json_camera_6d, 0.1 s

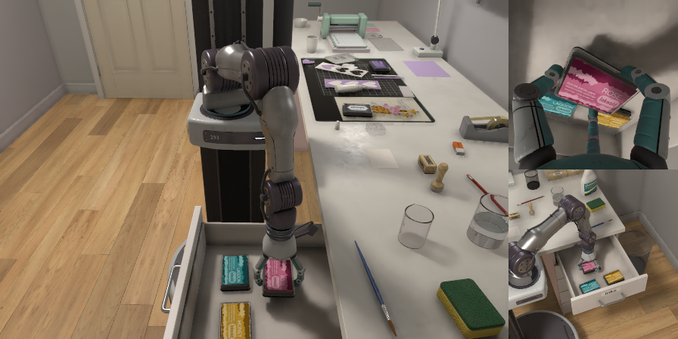R 55 237 862, 0 83 55, -2 55 -83, 81, tips 0 -49 124, 40 23 123, -40 23 123. Camera 731, 0 -83 -56
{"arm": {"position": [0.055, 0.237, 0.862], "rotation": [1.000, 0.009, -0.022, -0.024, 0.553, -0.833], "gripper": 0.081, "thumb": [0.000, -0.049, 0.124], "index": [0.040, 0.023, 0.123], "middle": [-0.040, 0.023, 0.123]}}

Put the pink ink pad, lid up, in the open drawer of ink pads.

{"arm": {"position": [0.054, 0.238, 0.863], "rotation": [1.000, 0.012, -0.021, -0.024, 0.552, -0.833], "gripper": 0.066, "thumb": [0.000, -0.040, 0.124], "index": [0.019, 0.015, 0.120], "middle": [-0.019, 0.016, 0.120]}}
